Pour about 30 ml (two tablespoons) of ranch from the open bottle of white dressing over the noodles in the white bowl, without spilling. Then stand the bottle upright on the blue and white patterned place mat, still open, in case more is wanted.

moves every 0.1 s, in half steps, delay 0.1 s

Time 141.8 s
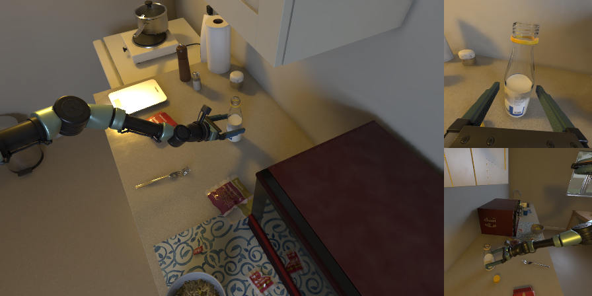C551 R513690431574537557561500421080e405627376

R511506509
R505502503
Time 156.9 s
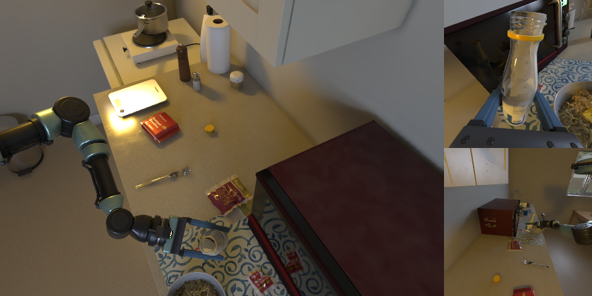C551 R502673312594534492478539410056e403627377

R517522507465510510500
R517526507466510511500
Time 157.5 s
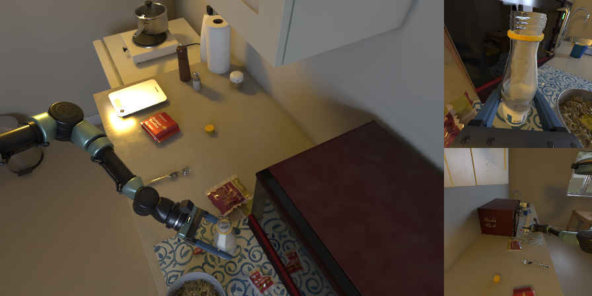C551 R508684315587537467463502407056e396635378

R502530501499504502500
R500522500500502500500
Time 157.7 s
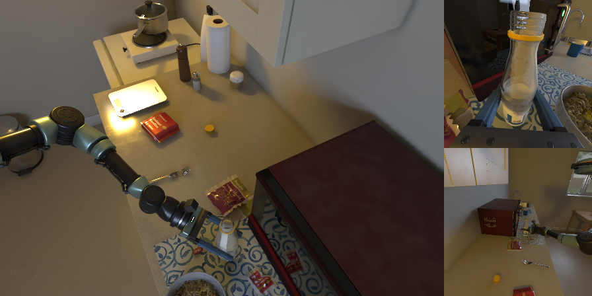C551 R509687315586537464461501408056e396636377

R498514499
R500508500
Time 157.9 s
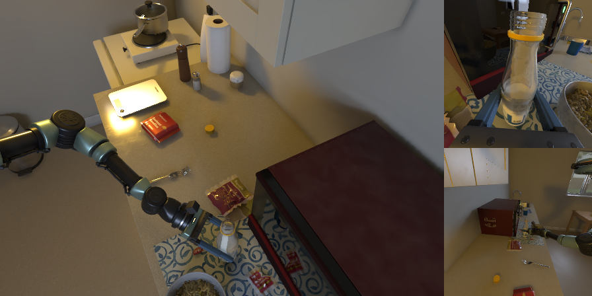C551 R509690315585537464460501408056e396638376

hold
hold
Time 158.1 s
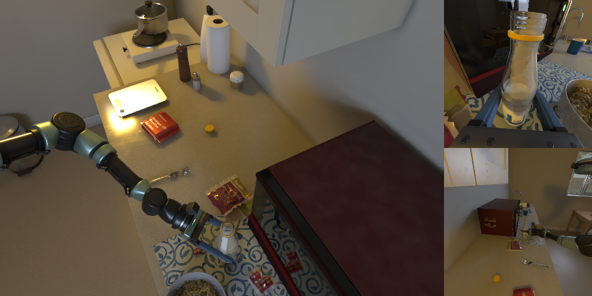C551 R509691315585537464461501408056e396639376

hold
hold
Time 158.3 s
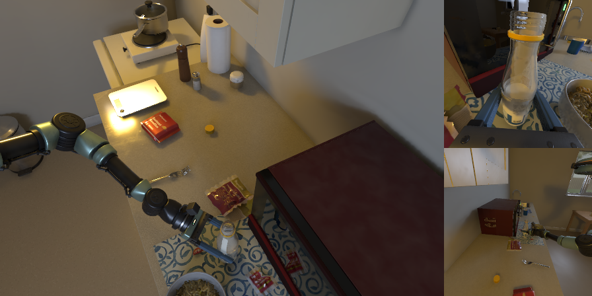C551 R509691315585537464461501408056e396639376

hold
hold
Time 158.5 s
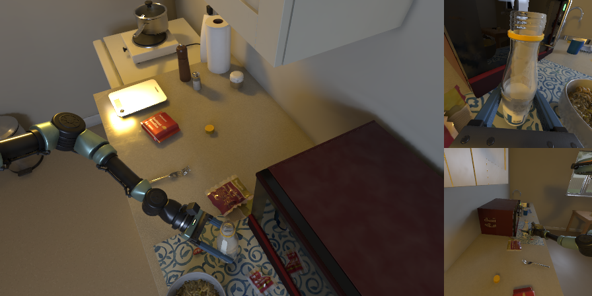C551 R509691315585537464461501408056e396639376

R500500500500500500524
hold
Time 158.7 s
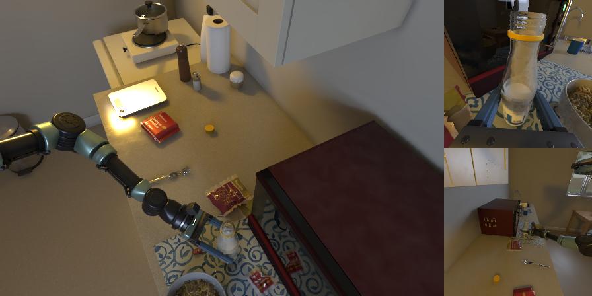C551 R509691315585537464461501408056e396639376

hold
hold
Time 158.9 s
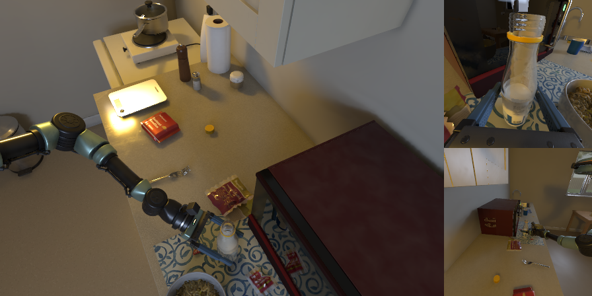C551 R509691315585537464461501408080e396639376

hold
R494498503
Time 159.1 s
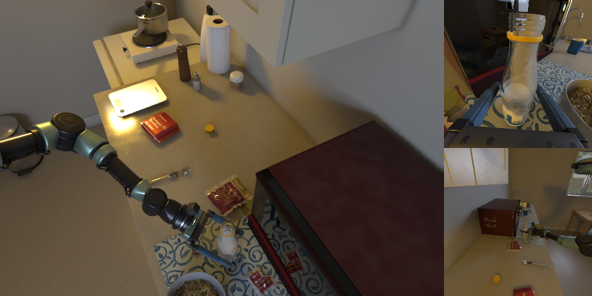C551 R509691315585537464461501408080e396639376

R488494505
R476490510
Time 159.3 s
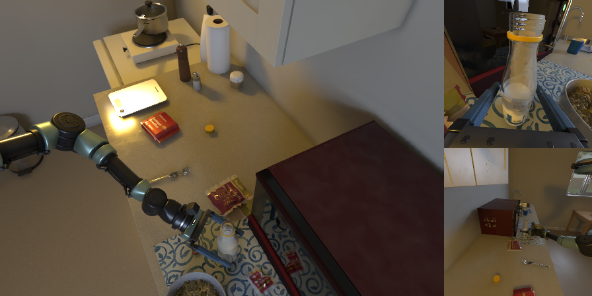C551 R509691315585537464461501408080e395639376

R463484516
R453474522
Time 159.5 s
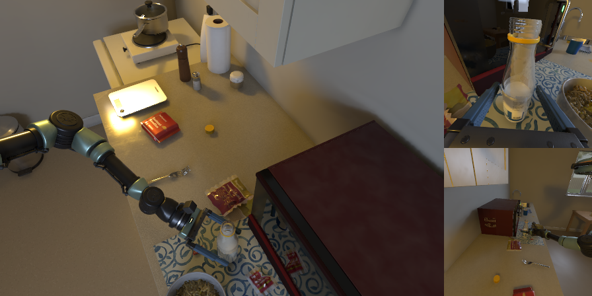C551 R506690316585537464461501408080e393638378

R444466526
R441460527
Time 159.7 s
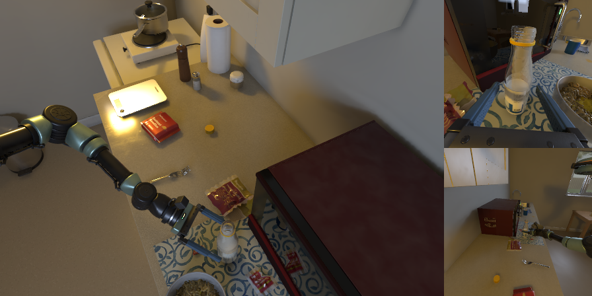C551 R501687318585537464461501408080e388636381

R442458525
R452462521
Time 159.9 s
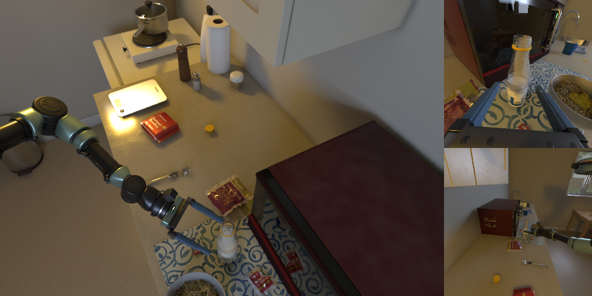C551 R494682321586537464461501408080e382631385

R462466515
R475474511
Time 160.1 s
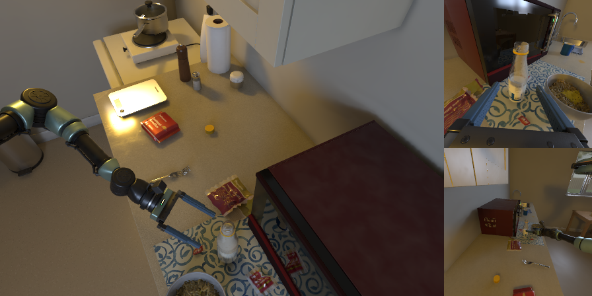C551 R488678324586537464461501408080e377627387

R484484507
R494492503
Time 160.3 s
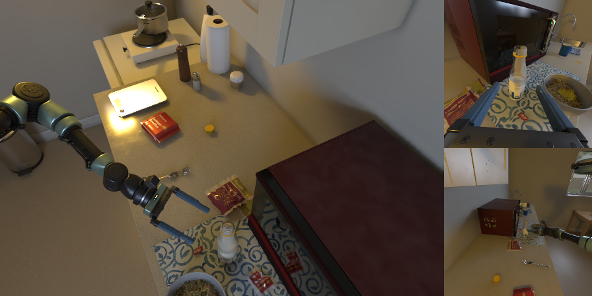C551 R485675325585537464461501408080e374624389

hold
hold
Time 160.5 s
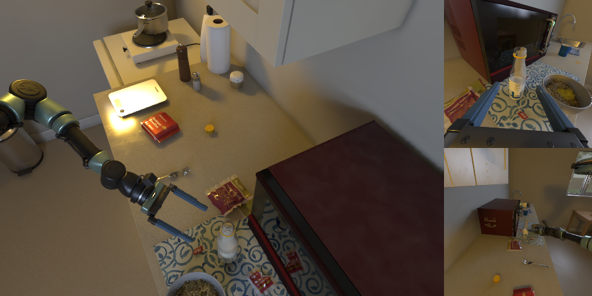C551 R484674325585537464461501408080e373623389

hold
hold
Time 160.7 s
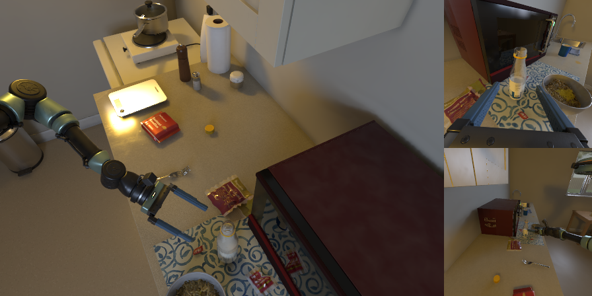C551 R484674326585537464461501408080e373623389

hold
hold
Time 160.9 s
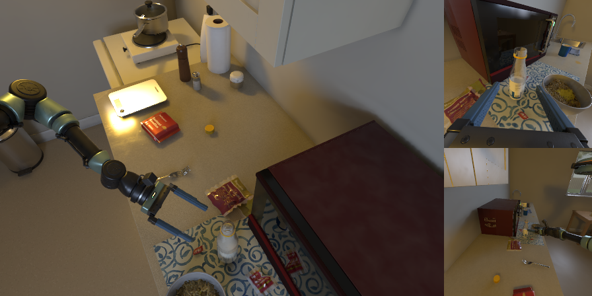C551 R484674326585537464461501408080e373623389

hold
hold
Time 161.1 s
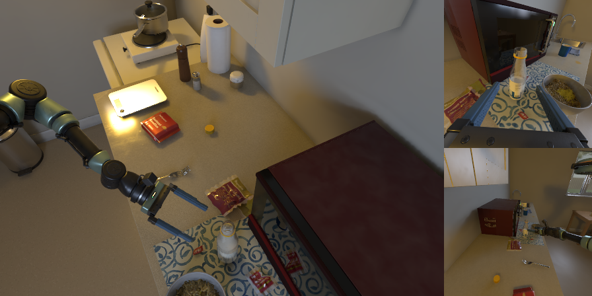C551 R485674326585537464461501408080e373623389

hold
hold
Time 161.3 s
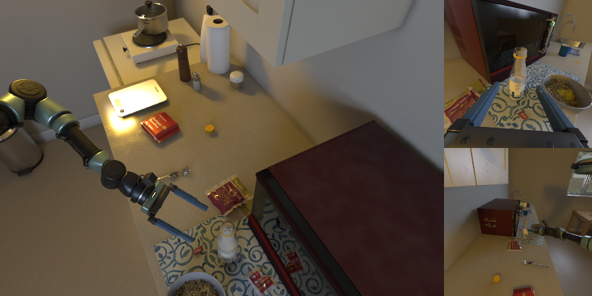C551 R485674326585537464461501408080e373623389

hold
hold
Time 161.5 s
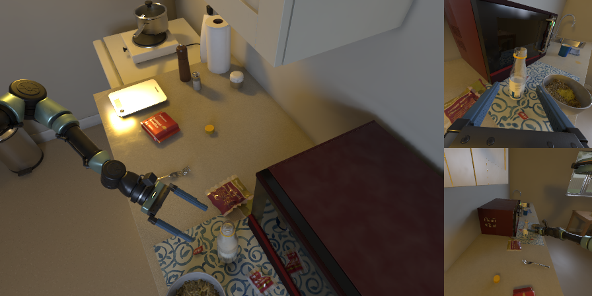C551 R485674326585537464461501408080e373623389

hold
hold
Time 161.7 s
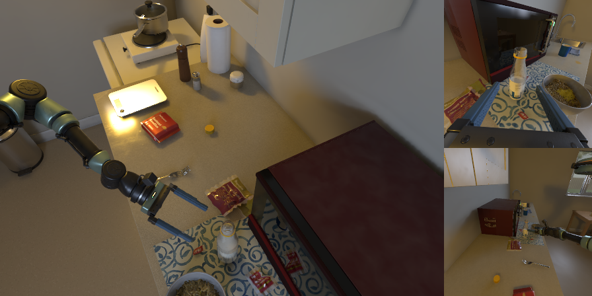C551 R485674326585537464461501408080e373623389

hold
hold
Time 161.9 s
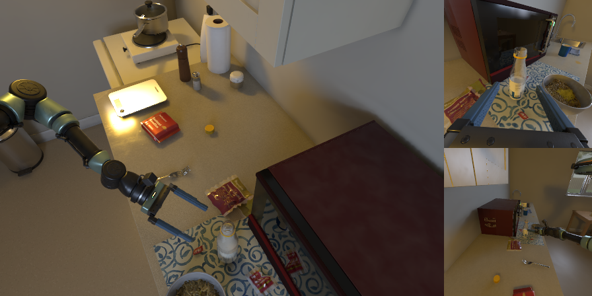C551 R485674326585537464461501408080e373623389

hold
hold
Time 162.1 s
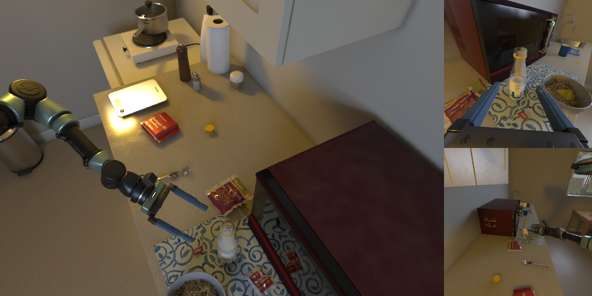C551 R485674326585537464461501408080e373623389

hold
hold
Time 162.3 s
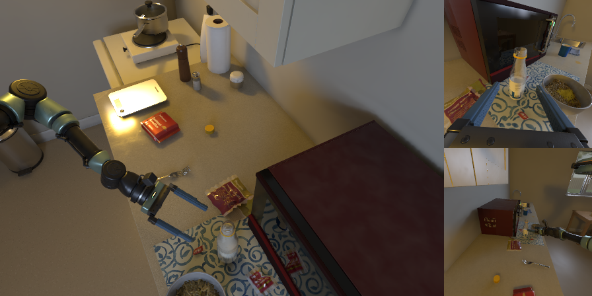C551 R485674326585537464461501408080e373623389

hold
hold
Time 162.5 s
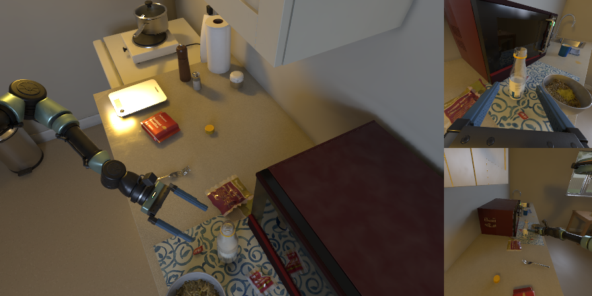C551 R485674326585537464461501408080e373623389

hold
hold
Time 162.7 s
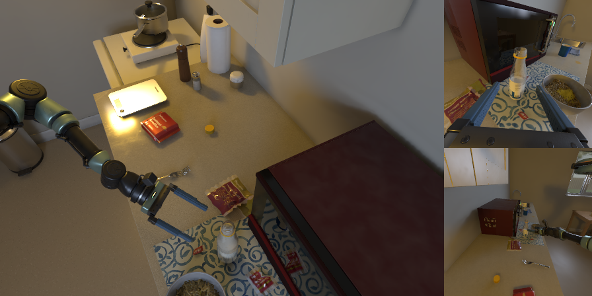C551 R485674326585537464461501408080e373623389

hold
hold
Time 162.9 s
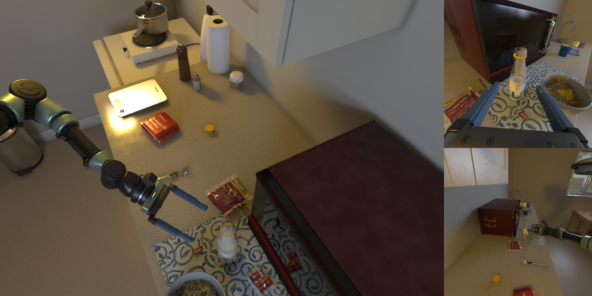C551 R485674326585537464461501408080e373623389

hold
hold
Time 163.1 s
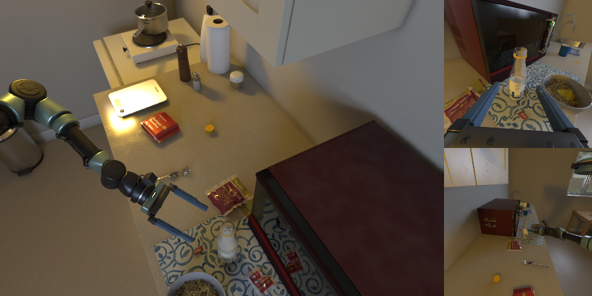C551 R485674326585537464461501408080e373623389

hold
hold
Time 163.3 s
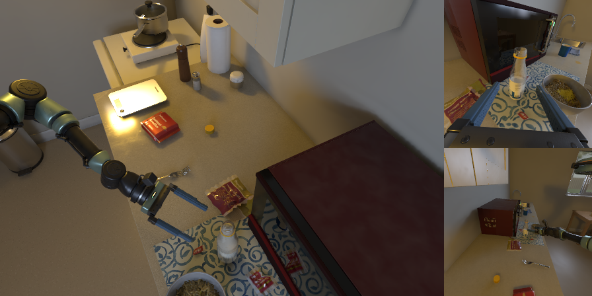C551 R485674326585537464461501408080e373623389

hold
hold
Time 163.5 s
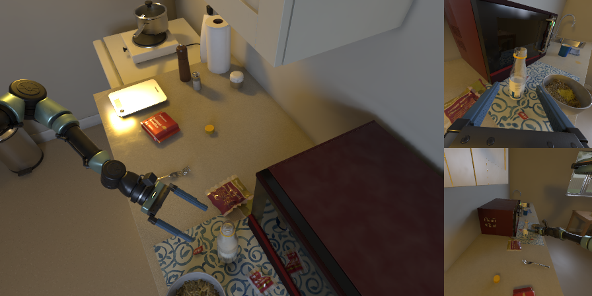C551 R485674326585537464461501408080e373623389

hold
hold
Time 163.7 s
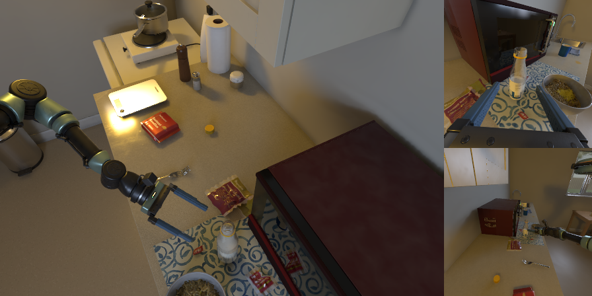C551 R485674326585537464461501408080e373623389

hold
hold
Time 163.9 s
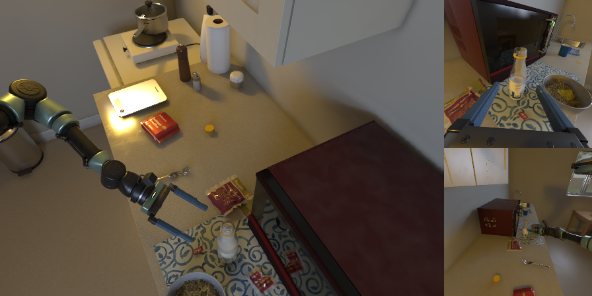C551 R485674326585537464461501408080e373623389

hold
hold
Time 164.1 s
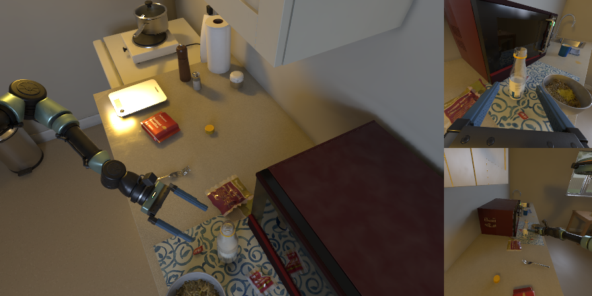C551 R485674326585537464461501408080e373623389

hold
hold
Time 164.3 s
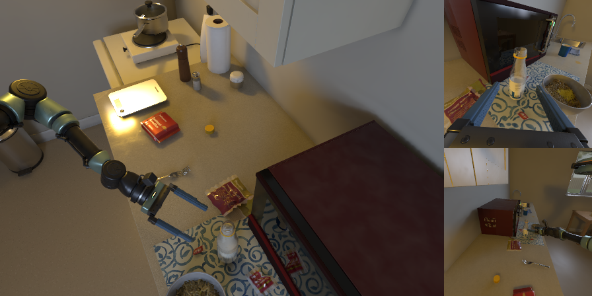C551 R485674326585537464461501408080e373623389

hold
hold
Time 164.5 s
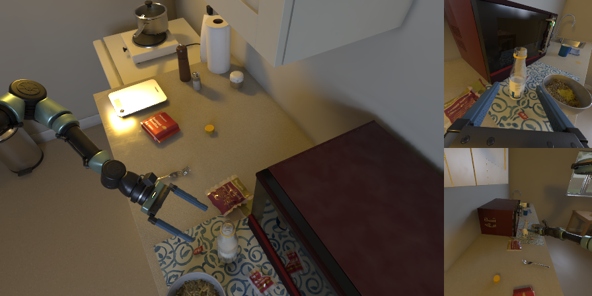C551 R485674326585537464461501408080e373623389

hold
hold
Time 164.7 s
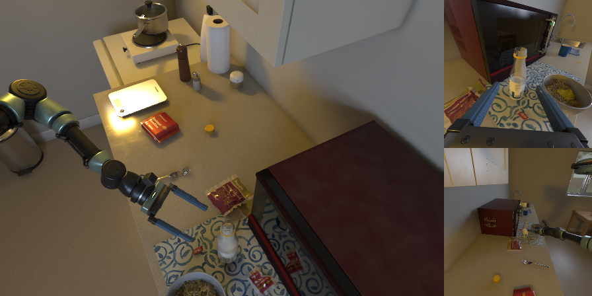C551 R485674326585537464461501408080e373623389

hold
hold
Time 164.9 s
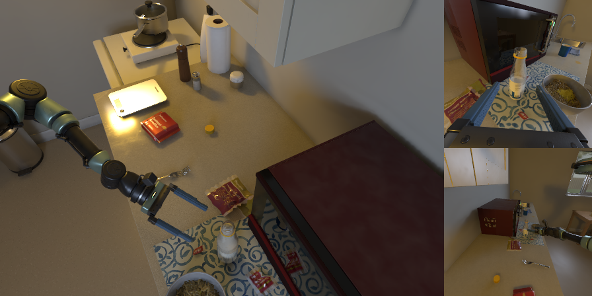C551 R485674326585537464461501408080e373623389

hold
hold
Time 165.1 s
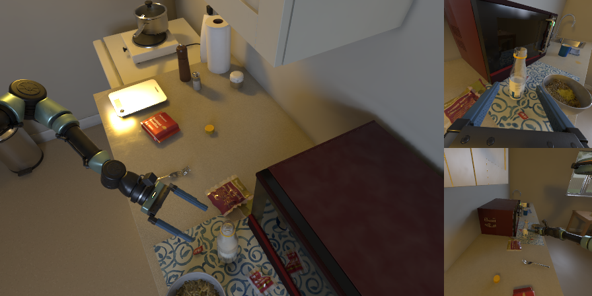C551 R485674326585537464461501408080e373623389

hold
hold
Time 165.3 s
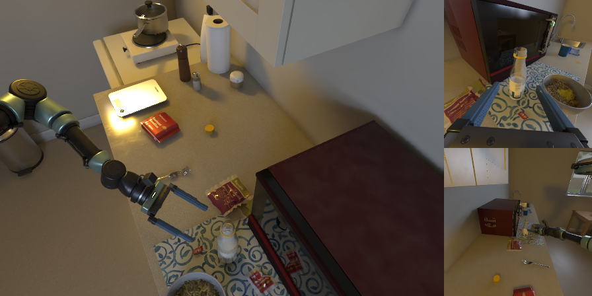C551 R485674326585537464461501408080e373623389

hold
hold
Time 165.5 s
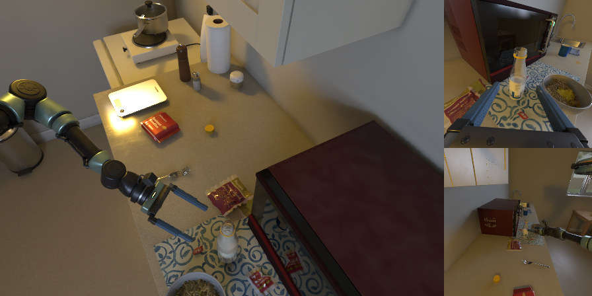C551 R485674326585537464461501408080e373623389

hold
hold
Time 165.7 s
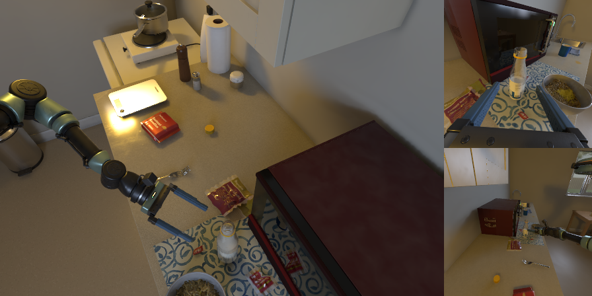C551 R485674326585537464461501408080e373623389

hold
hold
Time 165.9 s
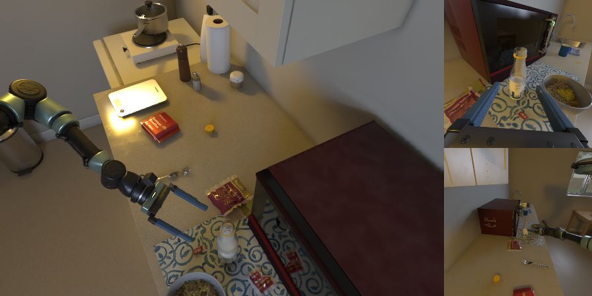C551 R485674326585537464461501408080e373623389

hold
hold
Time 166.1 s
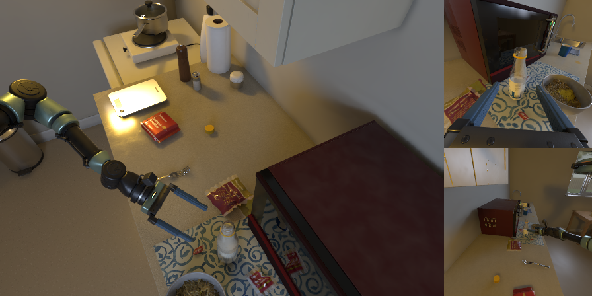C551 R485674326585537464461501408080e373623389

hold
hold
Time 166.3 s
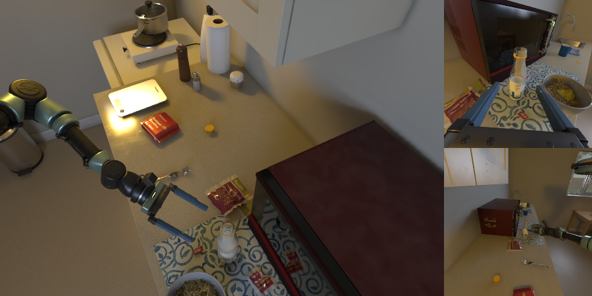C551 R485674326585537464461501408080e373623389

hold
hold
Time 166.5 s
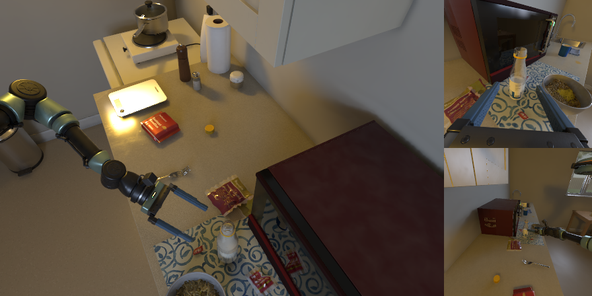C551 R485674326585537464461501408080e373623389

hold
hold
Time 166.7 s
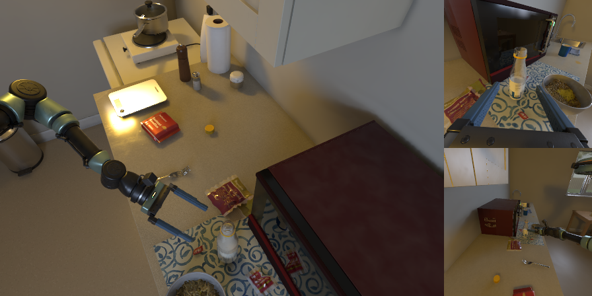C551 R485674326585537464461501408080e373623389

hold
hold
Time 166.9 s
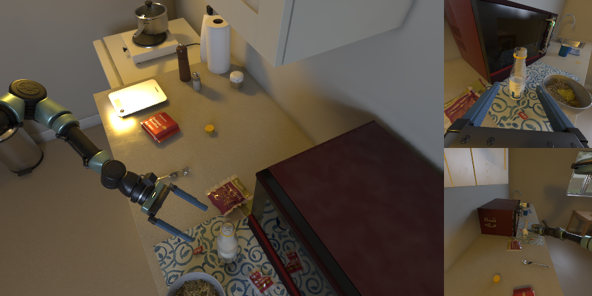C551 R485674326585537464461501408080e373623389

hold
hold
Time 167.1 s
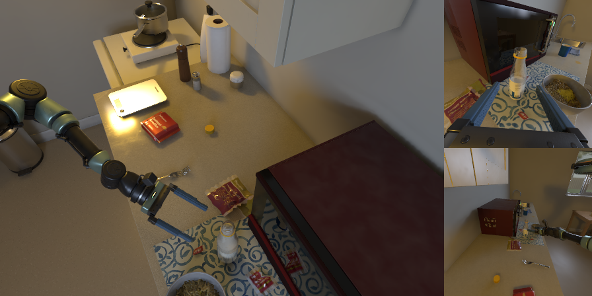C551 R485674326585537464461501408080e373623389

hold
hold
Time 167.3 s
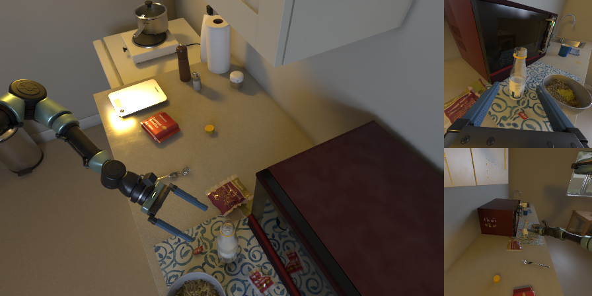C551 R485674326585537464461501408080e373623389

hold
hold
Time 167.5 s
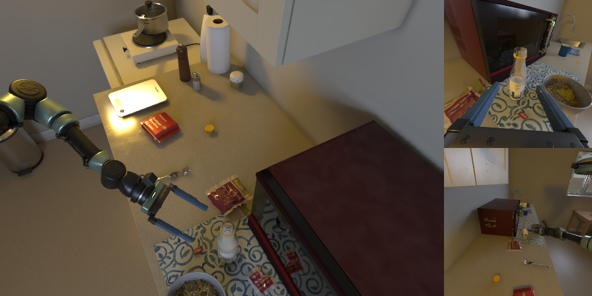C551 R485674326585537464461501408080e373623389

hold
hold
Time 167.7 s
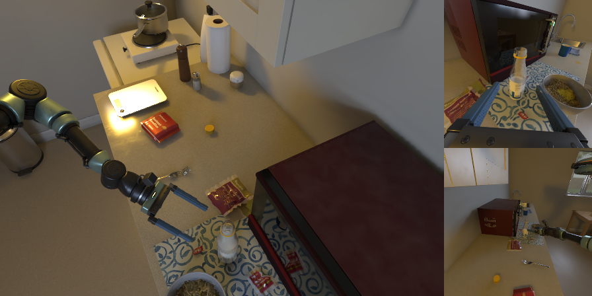C551 R485674326585537464461501408080e373623389

hold
hold
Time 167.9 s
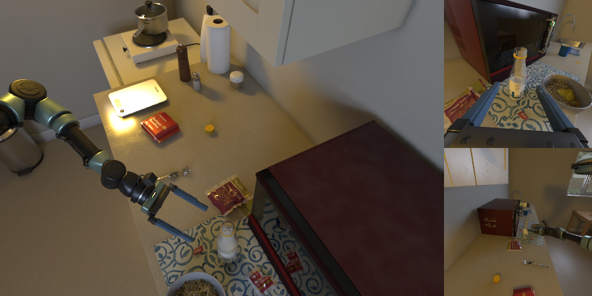C551 R485674326585537464461501408080e373623389

hold
hold
